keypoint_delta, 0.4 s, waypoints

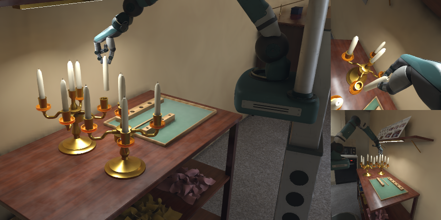R -228 376 1340, 0 100 0, -98 0 21, 6, tips 15 31 124, 16 59 125, 7 45 63. Base. Camera 1503, 1 40 92, 100 -2 0

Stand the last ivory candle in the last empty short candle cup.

R492513476494499500505499496t502511497i502491497m500500500 B500500500
